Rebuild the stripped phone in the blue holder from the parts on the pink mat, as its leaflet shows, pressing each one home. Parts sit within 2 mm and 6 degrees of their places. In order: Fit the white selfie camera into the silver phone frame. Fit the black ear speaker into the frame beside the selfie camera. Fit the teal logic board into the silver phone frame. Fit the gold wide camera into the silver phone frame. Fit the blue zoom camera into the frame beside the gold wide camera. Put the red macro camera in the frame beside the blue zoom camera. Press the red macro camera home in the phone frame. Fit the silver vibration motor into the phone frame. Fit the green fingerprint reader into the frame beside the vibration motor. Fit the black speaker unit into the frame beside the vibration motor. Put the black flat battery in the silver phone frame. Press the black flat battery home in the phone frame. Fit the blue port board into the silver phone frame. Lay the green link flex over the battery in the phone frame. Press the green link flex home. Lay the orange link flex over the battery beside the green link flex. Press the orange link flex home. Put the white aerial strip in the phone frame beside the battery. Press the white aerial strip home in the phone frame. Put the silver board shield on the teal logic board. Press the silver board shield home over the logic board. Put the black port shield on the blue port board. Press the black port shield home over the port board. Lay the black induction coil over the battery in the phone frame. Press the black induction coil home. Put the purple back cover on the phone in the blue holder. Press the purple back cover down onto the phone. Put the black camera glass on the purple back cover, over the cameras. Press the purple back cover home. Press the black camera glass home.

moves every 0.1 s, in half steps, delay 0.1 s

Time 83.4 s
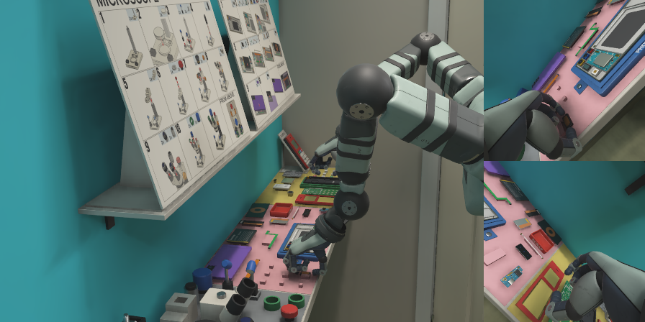C516 R555623626499600499405500530020t514516591i514562591m505536562r491534556e630542652 L531646525501600500596499473012t514478591i514443592m505464562r492466555e552539481

Li500505500
Lt500499500i501505500
Lt499501499i500501499
Lt500498498i501503498m500500498r500500498
L502498499i500502498m500500497
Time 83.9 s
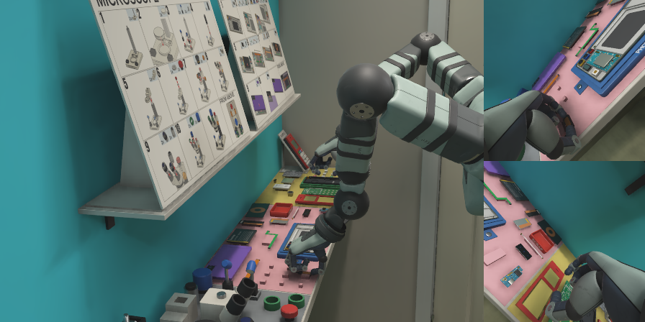C516 R555623626499600499405500530020t514516591i514562591m505536562r491534556e630542652 L531646526501600500596499473010t515477591i515446592m505464562r492466555e552539481

L501494498t500496499i500504499r500500497
L503486503t500496499i500505498m500500497
L505478512t500495499i501506498r500500498
L510474532t500494498i501507497m500500497r500500498
L515472556r500500498
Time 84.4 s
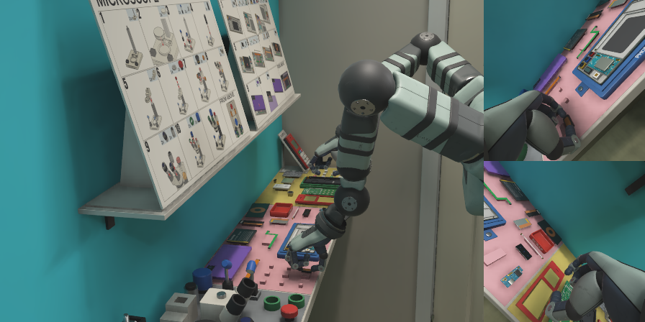C516 R555623626499600499405500530020t514516591i514562591m505536562r491534556e630542652 L531643527501600500596499473009t515477591i515447592m505464558r492466552e553536484

L521474579
L526476597t501494497m501500498r500500498
L529482604499498502500
L530486606e522506598
L530492606i501506498m500499498r500499498e522514590
